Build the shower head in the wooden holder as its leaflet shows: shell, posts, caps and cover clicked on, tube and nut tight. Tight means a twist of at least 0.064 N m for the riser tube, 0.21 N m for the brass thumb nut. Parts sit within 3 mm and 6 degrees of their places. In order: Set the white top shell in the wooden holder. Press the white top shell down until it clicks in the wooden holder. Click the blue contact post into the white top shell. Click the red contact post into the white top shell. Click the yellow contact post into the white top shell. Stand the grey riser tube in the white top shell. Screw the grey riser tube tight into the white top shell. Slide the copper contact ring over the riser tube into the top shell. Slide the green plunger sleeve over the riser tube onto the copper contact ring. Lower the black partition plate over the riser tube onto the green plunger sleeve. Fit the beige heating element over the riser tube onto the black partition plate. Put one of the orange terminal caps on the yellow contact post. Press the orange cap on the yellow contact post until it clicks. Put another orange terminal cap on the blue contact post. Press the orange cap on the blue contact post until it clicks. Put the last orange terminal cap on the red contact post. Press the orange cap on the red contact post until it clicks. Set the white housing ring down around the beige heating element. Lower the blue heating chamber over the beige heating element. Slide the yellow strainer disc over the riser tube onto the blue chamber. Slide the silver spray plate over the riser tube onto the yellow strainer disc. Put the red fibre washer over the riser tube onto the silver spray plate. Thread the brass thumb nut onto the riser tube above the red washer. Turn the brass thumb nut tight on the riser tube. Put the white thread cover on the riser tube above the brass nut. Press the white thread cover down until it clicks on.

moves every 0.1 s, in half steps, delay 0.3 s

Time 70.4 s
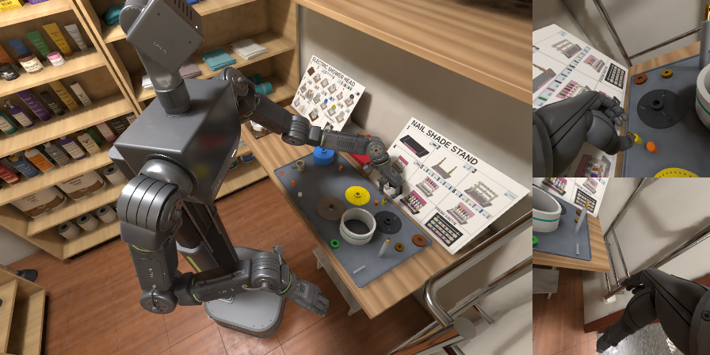C549 R504696310500600500596500473081t513490603i518589604m503590605r489590602l476588586e408670311 L592713407491598485417500555024t513479604i520443605m505443606r492466555l482467550e507655444

L498534500
L496546499
L496548499
L496542501
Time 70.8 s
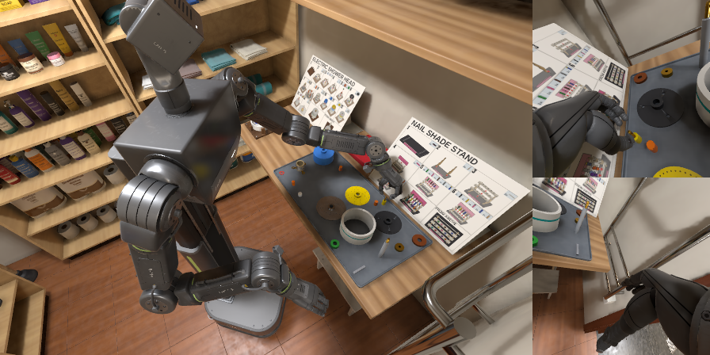C549 R504696310500600500596500473081t513490603i518589604m503590605r489590602l476588586e408670311 L592715407490598485417500555024t513479604i520443605m505443606r492466555l482467550e507655443

L498532500
L496518499
hold
hold
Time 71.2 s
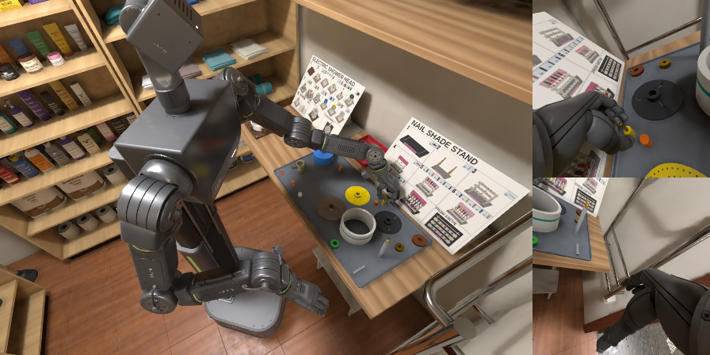C549 R504696310500600500596500473081t513490603i518589604m503590605r489590602l476588586e408670311 L592722407490598485417500555024t513479604i520443605m505443606r492466555l482467550e509654440

Lt500498500i500503500m500503500
Lt500495500i500505500m500506500
Li500505500
Li500505500m500506500
Lt500497501i500505500m500506500
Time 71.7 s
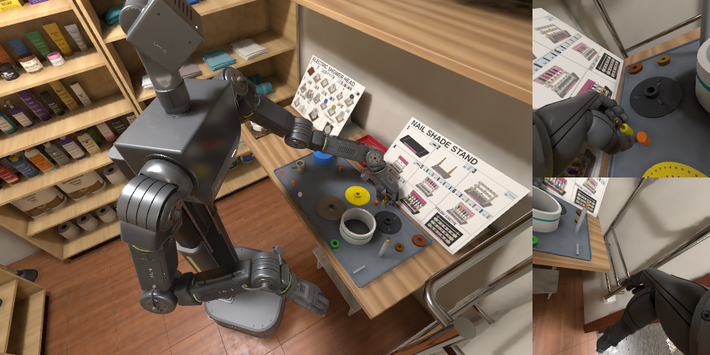C549 R504696310500600500596500473081t513490603i518589604m503590605r489590602l476588586e408670311 L592724407490598485417500555023t513479604i520443605m505443606r492466555l482467550e509654439

Lt500497501i500505500m500506500
Lt500498500i500506500m500501499
Lt500500499i500506500
Lt500496499i500503500m500503499
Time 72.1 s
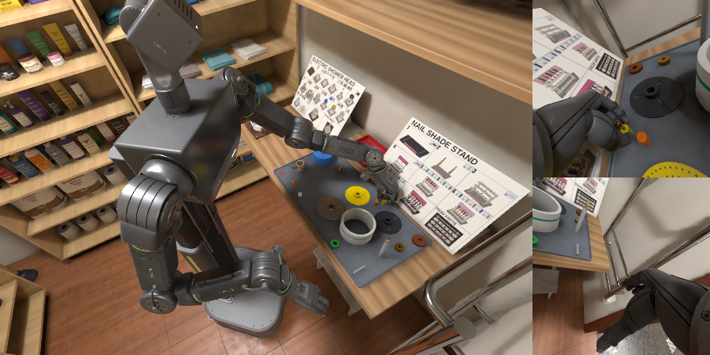C549 R504696310500600500596500473081t513490603i518589604m503590605r489590602l476588586e408670311 L592724407490598485417500555012t513474604i520450606m505450606r492466555l482467550e509654439

Lt500491498i499502499m500506499r500500499
Lt501490498m500505499r500500498l500500498
Li499502498r500500497
Lt501492498l500500498
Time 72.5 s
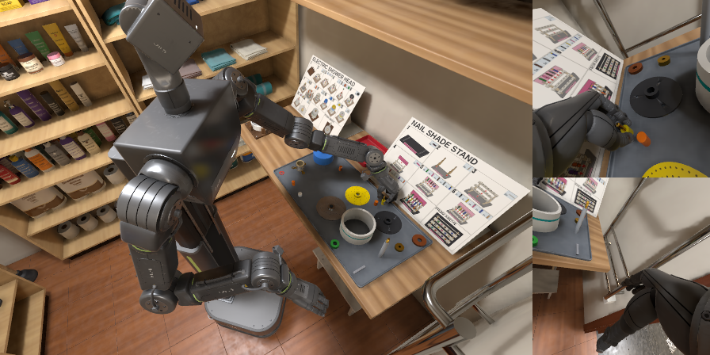C549 R504696310500600500596500473081t513490603i518589604m503590605r489590602l476588586e408670311 L592724407491598485417500555009t513474605i521454606m506452606r492466555l482467550e509654439

Lt500493498r500500498l500500498
hold
hold
L497482504r500499499l500499499
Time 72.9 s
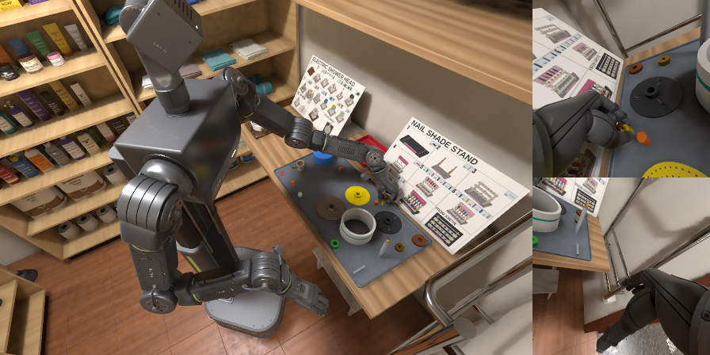C549 R504696310500600500596500473081t513490603i518589604m503590605r489590602l476588586e408670311 L592724407490598485417500555008t513473605i520453605m506452606r492466553l482467548e509654439

L492466513500498500500
L478452539500496500500
L459446566500492500500
L439446600500490500500t500492498i499504499m499506497r500499499l500500499
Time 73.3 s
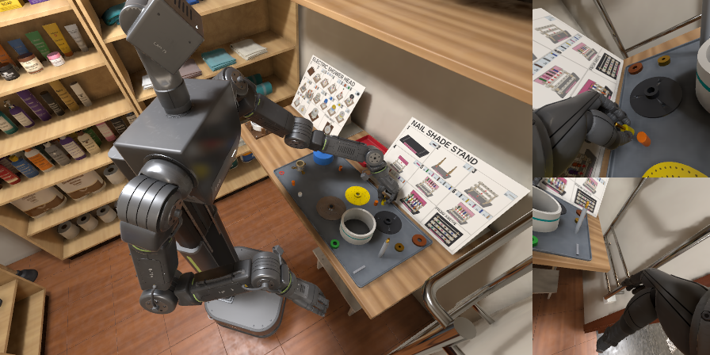C549 R504696310500600500596500473081t513490603i518589604m503590605r489590602l476588586e408670311 L592723407491598485417500555008t513473605i520453605m506452606r492466551l482466546e509654439

L422450621500488500500t500491498r500499498
L411456636500486502500
L406460641500486502500l500500499
L402466640500484502500r500500499
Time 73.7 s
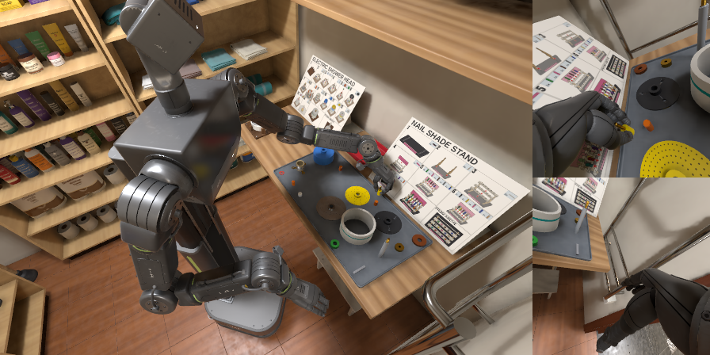C549 R504696310500600500596500473081t513490603i518589604m503590605r489590602l476588586e408670311 L587715416492599486414500552008t513473605i520453605m506452606r492465551l482466546e500658452

L401470640500484500500
L397474637500484500500e387464587
L395476637500484502500e387460575
L391478634500484502500e385458561
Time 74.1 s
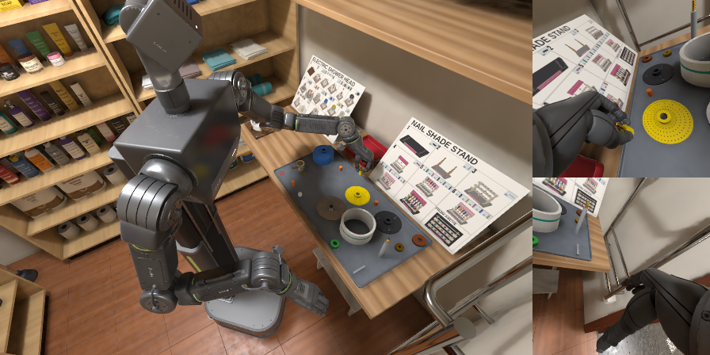C549 R504696310500600500596500473081t513490603i518589604m503590605r489590602l476588586e408670311 L570708442493599485410500543007t513472605i520453606m505452606r492465549l482466544e478656476

L390482632500484502500e385458546
L386484632502484502500e385460532
L382486631502484502500
L380488629502484500500
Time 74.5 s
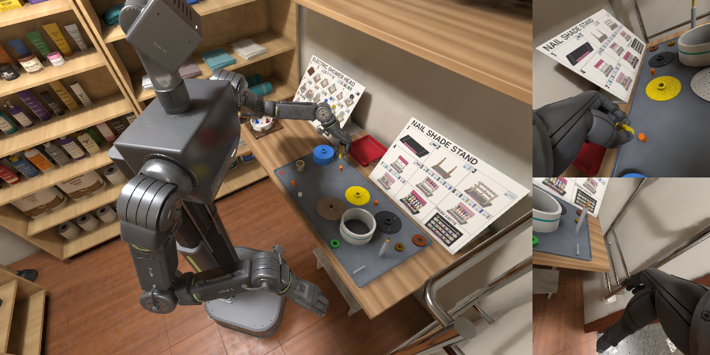C549 R504696310500600500596500473081t513490603i518589604m503590605r489590602l476588586e409671311 L553704465495599484406501534007t513472605i520453606m505452606r492465549l482466544e458650487

L376490628502484500500
L374492626502484500500
L373496623502484502500
L369498619502484502500
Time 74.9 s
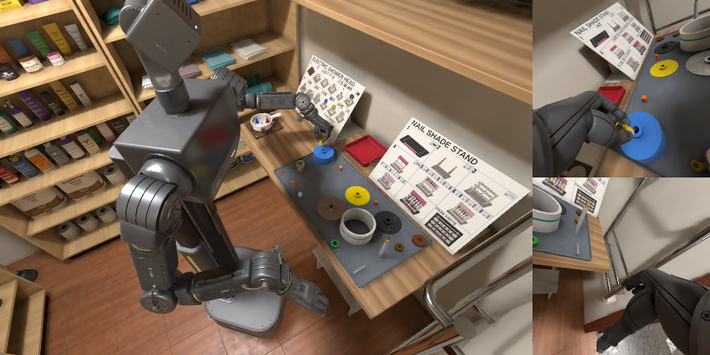C549 R504696310500600500596500473081t513490603i518589604m503590605r489590602l476588586e409671311 L534702486496599483403501525007t513472605i520453606m505452606r492465549l482466544e440644489

L368502617500482502500
L364504614500482500500e448502469
L363508612502482500500e462506474
L361514607502484500500
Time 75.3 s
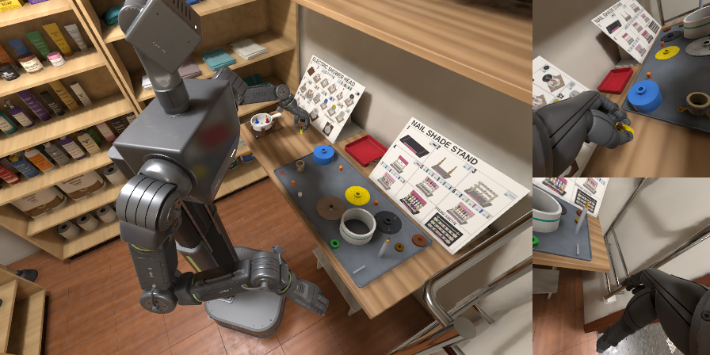C549 R504696310500600500596500473081t513490603i518589604m503590605r489590602l476588586e409671311 L515701504497599483402500518007t513472605i520453606m505452606r492465549l482466544e429641487

L360522603502484502500
L363532597502484502500
L371540587502484502500
L396550568e525496518
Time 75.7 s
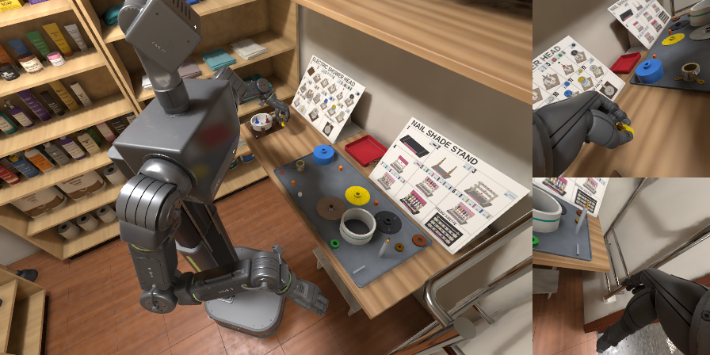C549 R504696310500600500596500473081t513490603i518589604m503590605r489590602l476588586e409671311 L493702523499599483400500508007t513472605i520453606m505452606r492465549l482466544e422641483

L423554548502492502500t499491497
L453548527502494502500
L476536512
L489522502
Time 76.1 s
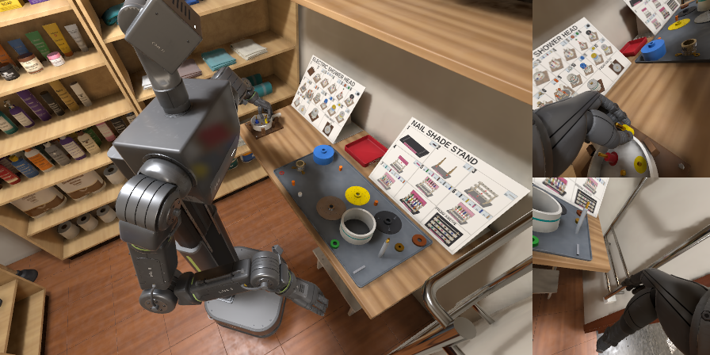C549 R504696310500600500596500473081t513490603i518589604m503590605r489590602l476588586e409671311 L471710540500599483400500500007t513472605i520453606m505452606r492465549l482466544e425641485

hold
hold
hold
hold
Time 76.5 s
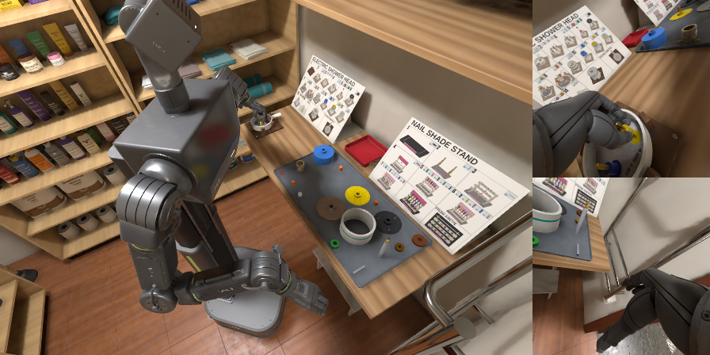C549 R504696310500600500596500473081t513490603i518589604m503590605r489590602l476588586e409671311 L467716542500599483400499497007t513472605i520453605m505452606r492465549l482466544e429642487

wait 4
L501498496
hold
hold
hold
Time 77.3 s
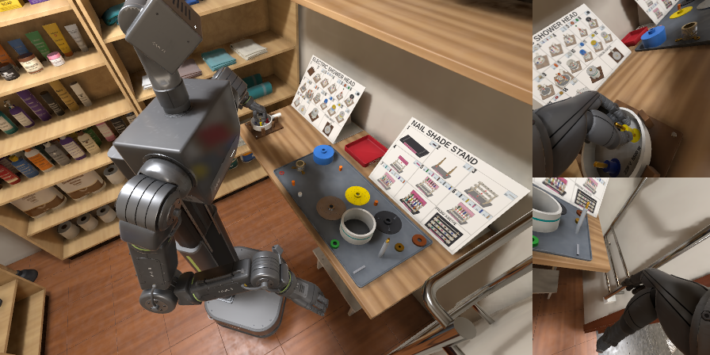C549 R504696310500600500596500473081t513490603i518589604m503590605r489590602l476588586e409671311 L466716542500599484400499497007t513472605i520453605m505452606r492465549l482466544e429642487

L501500496504500501500
L499504494508500501500
L499508494
L499510494
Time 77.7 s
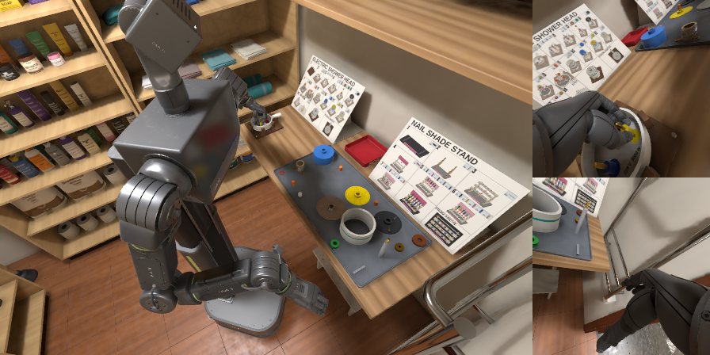C549 R504696310500600500596500473081t513490603i518589604m503590605r489590602l476588586e409671311 L467716542500599484400499497007t513472605i520453605m505452606r492465549l482466544e428642486

L499510496
L500510498
hold
hold
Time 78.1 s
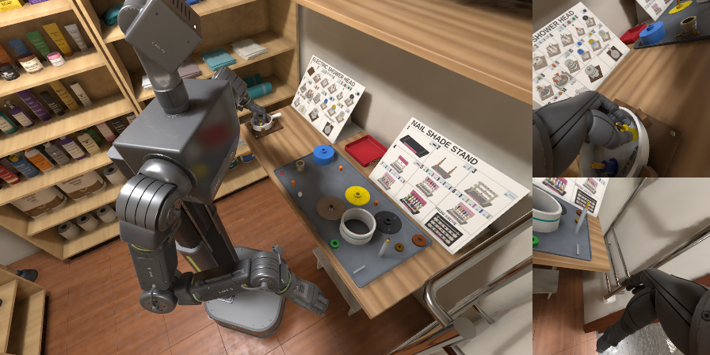C549 R504696310500600500596500473081t513490603i518589604m503590605r489590602l476588586e409671311 L466717542499599487400499497007t513472605i520453605m505452606r492465549l482466544e427643485

hold
hold
hold
hold
Li499505498
